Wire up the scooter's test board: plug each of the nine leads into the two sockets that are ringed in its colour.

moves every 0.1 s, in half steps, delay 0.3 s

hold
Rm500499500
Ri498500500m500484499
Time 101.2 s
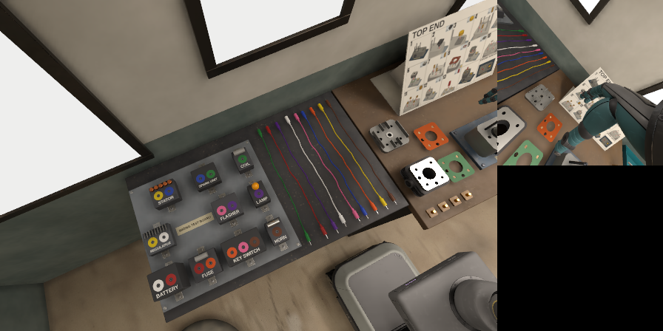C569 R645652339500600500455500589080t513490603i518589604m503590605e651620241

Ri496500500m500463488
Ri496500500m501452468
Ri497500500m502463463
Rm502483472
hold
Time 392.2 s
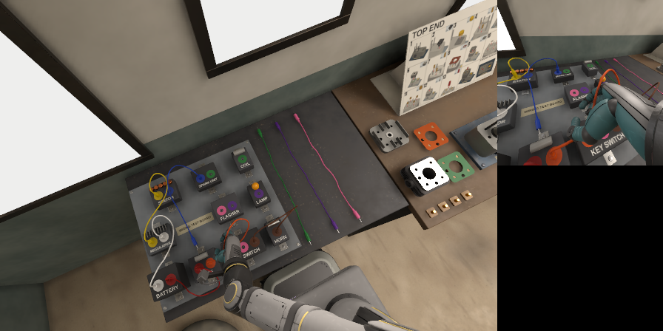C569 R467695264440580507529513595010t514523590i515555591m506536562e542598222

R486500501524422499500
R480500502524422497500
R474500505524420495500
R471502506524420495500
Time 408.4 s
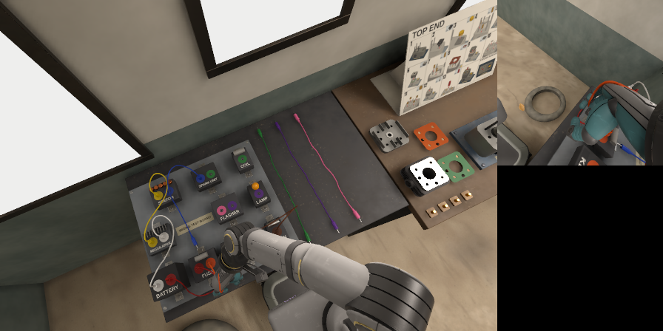C569 R478698236524594475417506445010t514524591i514556592m506536562e541602238

R513498485m499500499
hold
hold
hold
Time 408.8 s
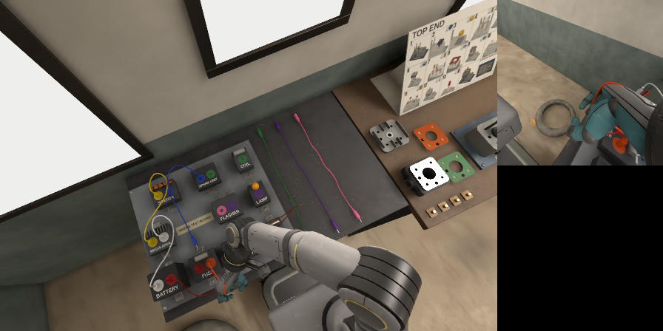C569 R481698233528588462419500441010t515523591i515555591m506537563e540605243

R500500502500500500500
R500500502m500500501
hold
hold
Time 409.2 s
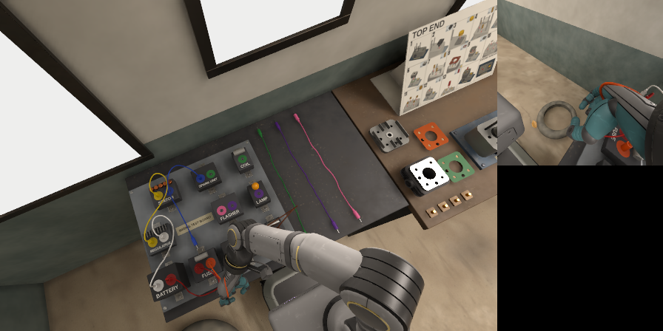C569 R482698231528588462420500440009t515524591i515555591m505537562e540605244

hold
hold
R500500502
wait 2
Rt502501500i500502501
Rt519510502i498515507m500500509
Rt535525496i500539506m498522537
Rt538540486i505556494m498565539
Rt523548474i507545488m499590512
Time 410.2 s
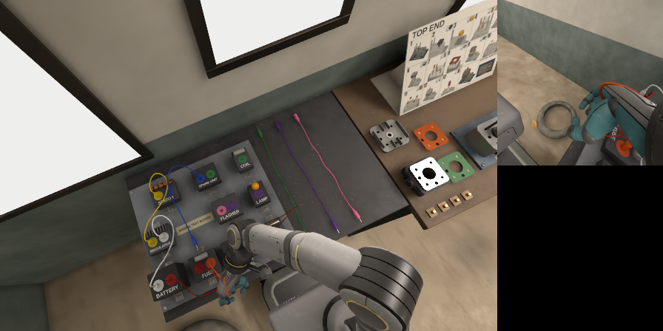C569 R482698232528588462420500440009t516524591i514556592m505536563e540605244

Rt502544471i507526486m500574488
Rt492528481i505509493m501537480
Rt490514491i503507494m501511490
Rt493505499i502505495
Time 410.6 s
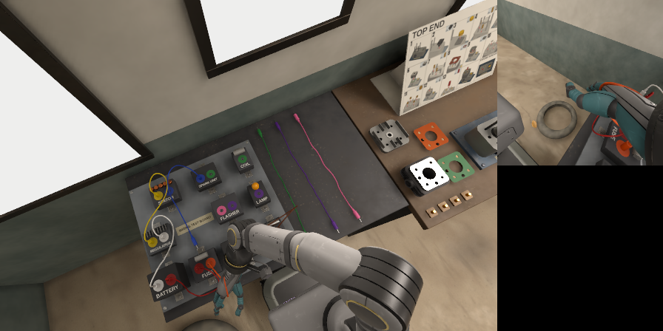C569 R482698232528588462420500440031t559566576i518612590m503608602e540605244

R503500505502500500500t494502501
R504498509504502499500t494502501i501502498m500501499
R508498519510506498500i500501499m500499500
R512498530514510499500t496502500i500502498m500499500
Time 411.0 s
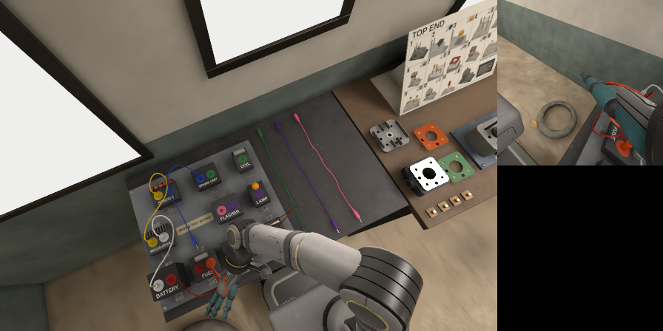C569 R482698232528588462420500440026t550586562i522620582m504629586e540605244

R516498540520512498500i500502498m500500499
R519496545524514497500t495502499m500501499
R520496549526514497500
R520496551526516499500
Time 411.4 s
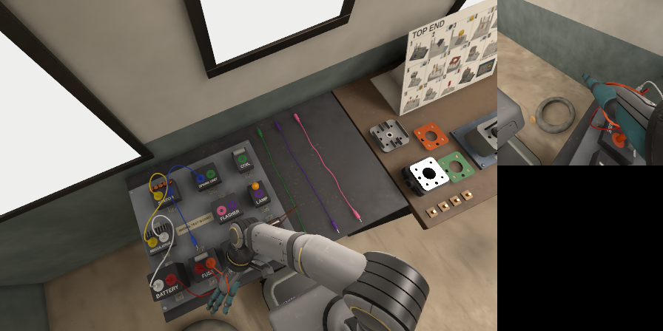C569 R483698235527590466418504443025t548586563i522621582m504628586e541604242

R518498551526516499500
R520498551526516497500t501500500
R518498551528516497500
R520496551528516497500t501500500
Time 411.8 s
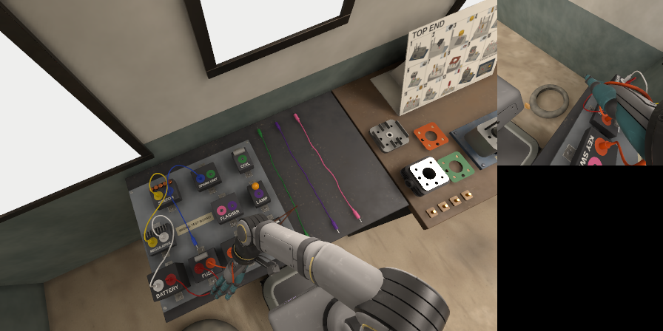C569 R486698243526594477413512452024t543588562i522621581m504629585e544601237

R520498551526514497500t500500499
R518496551526516499500t499501500
R518498551526516499500
R518498549526516499500
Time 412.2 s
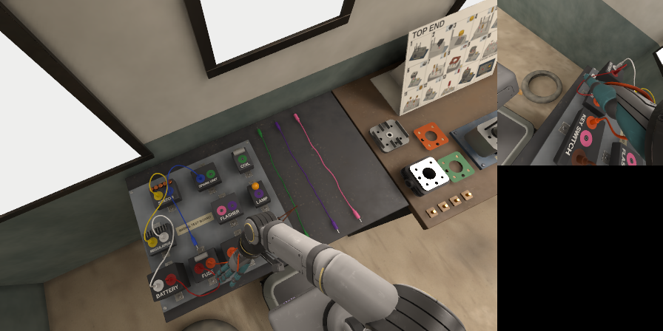C569 R489698251526596489410520462025t547587562i522621581m504629585e546599232

R517498544524512497500
R513498534518510498500
R509498525512508498500m499499501
Rm497498502
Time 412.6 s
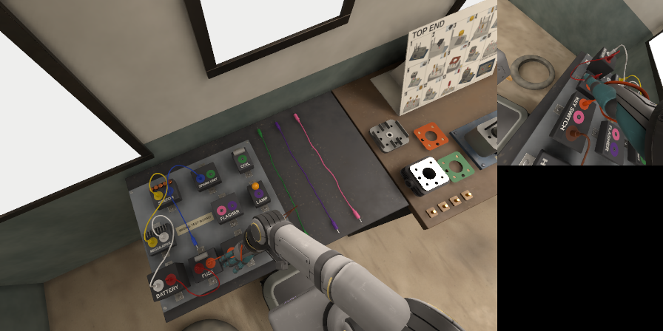C569 R491697260526596500407525473025t547587562i522621581m504629585e548598228

Ri500501498m495497504
R505498507502502502500m493496505
Rm492496506
Rm491495506
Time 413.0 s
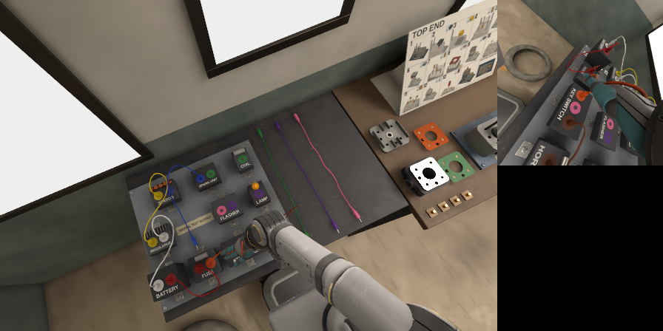C569 R492697263528596506407529478026t547587562i522621581m509631582e548598226

Rm490494507
Rm489495506
Ri501501497m489494506
Rt499500501i501501496
Rm489494506
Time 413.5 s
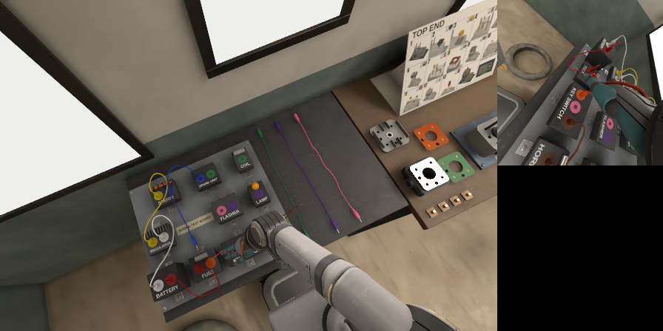C569 R492698263529596507407530478025t547587562i522620582m507631583e548598226

Ri500502494m489493506
Ri500501497m489493506
R505496503499508504500t498501500i500502497m489493507
R502496500499514504500i499499501
R497496495499526506500i499499502m490493507
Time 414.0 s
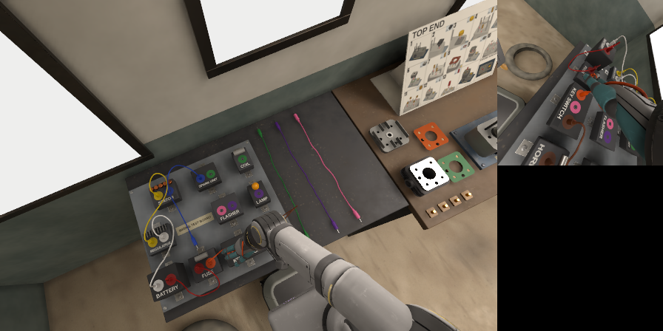C569 R492698263529596507407530477026t548587563i523621579m505630584e548598226

R491496487499536506500t497501499i499498503m489493507
R489496484500544508500i500502499m489493506
R486496480500548508500i500501500
R486496480500550508500i500500502
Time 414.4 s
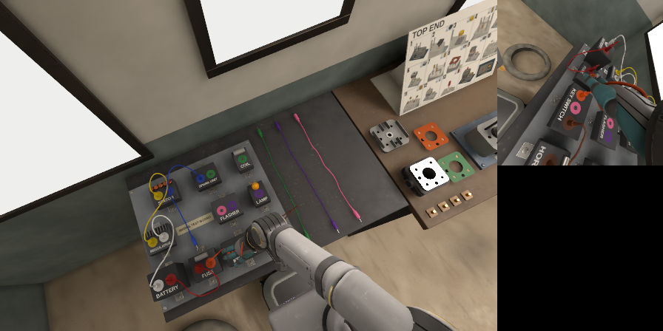C569 R492697262528596505406529482026t548587563i522622577m504629585e548597225

R486496478500552508500m489496502
R486498478500552508500i500498503m489497501
R486498478500554508500m488499500
R486498478499554506500m488499500
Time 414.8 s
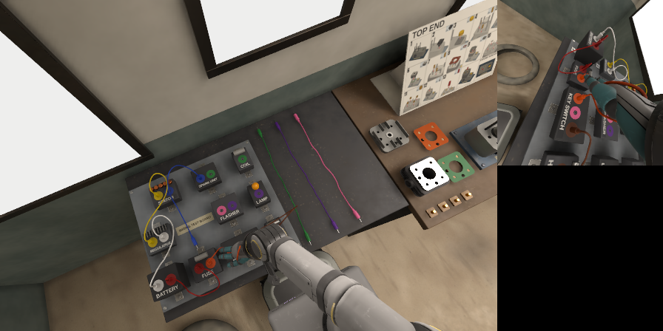C569 R489697258527596499404527503024t544588562i522623578m504626589e549597221

R487498478501554504500t501500500m488500499
R488500480501554504500m487501498
R488500480501554504500t501500500m487502497
R488500480501554504500t501500500m486503496
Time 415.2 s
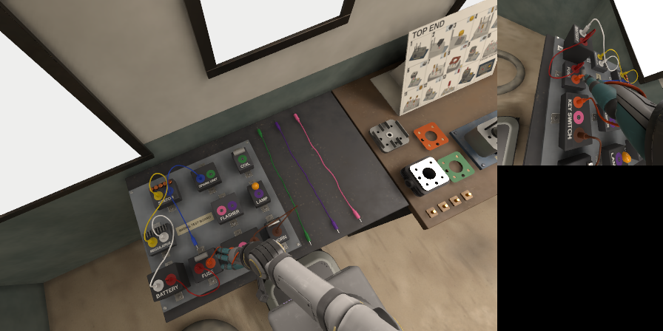C569 R487698253523597492407524527022t545588562i522621581m505625590e550597216

R486498480500554502500m486504495
R486498480498554500500m485504494
R484498483498554500500m484504493
R483500485498554500500
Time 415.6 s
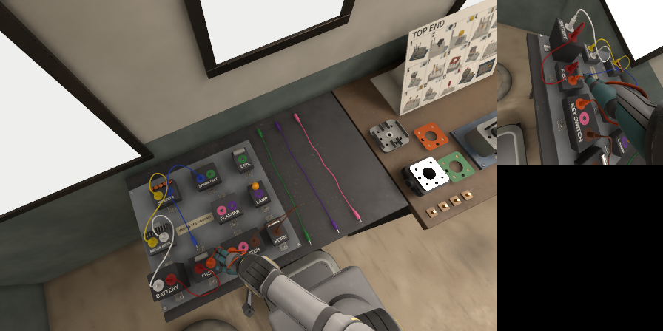C569 R484698249520597487417524550023t547587562i522620581m506625590e550597213

R483500485498556498500t498501500m483503494
R481498485498554498500m483506491
R483496487500552498500t497501500m483506490
R486496491500544500500m482507489
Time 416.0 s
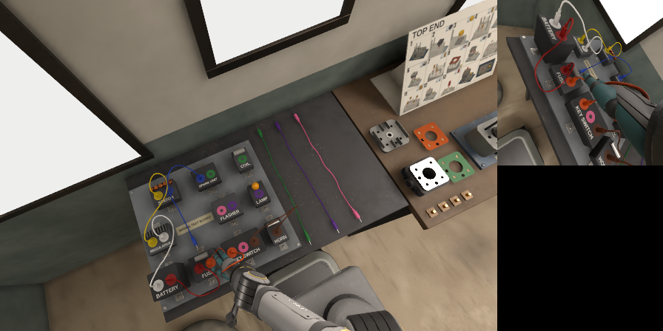C569 R481699244517597480432526569023t548587562i522620581m506625591e548597213

R491496496502536500500m482506488
Rt498501500m482507487
R503496504502516500500t499500500m481507486
R505496507m481507485
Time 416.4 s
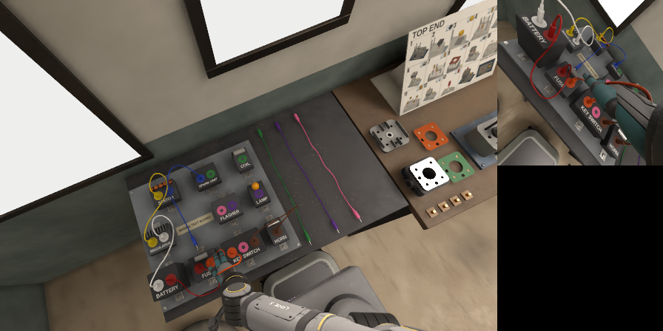C569 R477699241512596475451528583023t547587562i522620581m506625590e547597223

Rm481508484
Rm481508483
Rt501500500m481507482
Rm480507482
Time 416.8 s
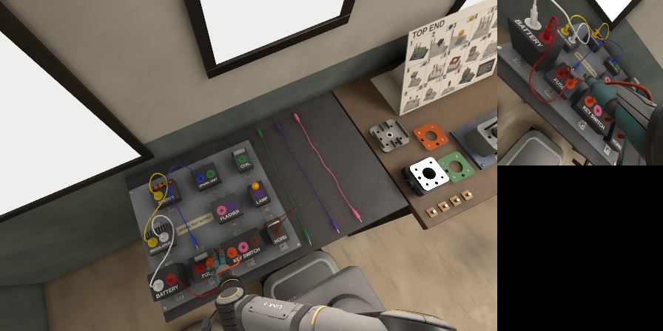C569 R475699240510596474457528586023t545588562i522621581m505626589e546598226

Rm480506482
Rt499500500m481506486
Rm481507486
Rm481506488
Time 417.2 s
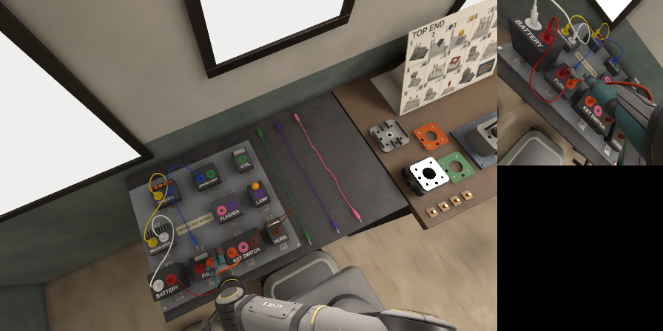C569 R475699239510596474457528586024t547587562i522621581m504627584e546598226

Rm481507489
hold
R510494508500508498500m480507489
R510492508497506495500m480506489
R509488506490504492500t499500500m480505491
R511484504483500487500
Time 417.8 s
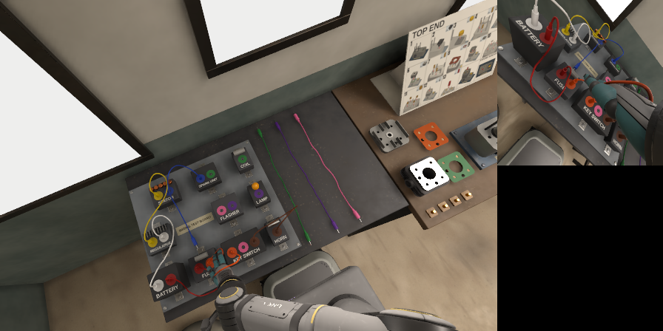C569 R475699239511596474457528586024t545587562i522621581m504628583e546598226

R511480502478498484500t497500500m481504492e502506532
R510478500474496483500t496501500
R510478500474496481500t498500500i501500501m483504491
R510480500474494481500t499500500
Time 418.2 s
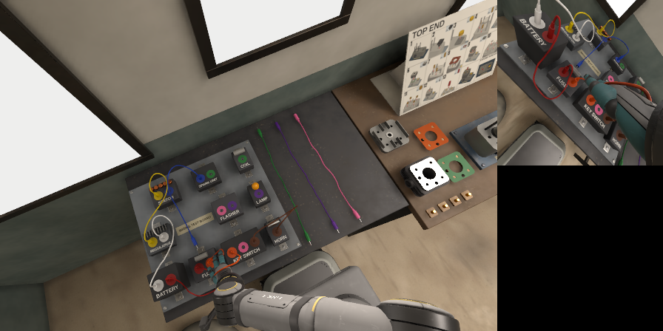C569 R476697239516593467456536582025t545587562i522621581m502629584e547598229

R508482500473490479500m486503493
R507484503476488480500i500499500m488501496
R507486505475486478500t501500500i500501499m491500498
R505486505478484480500t504500500m494499500
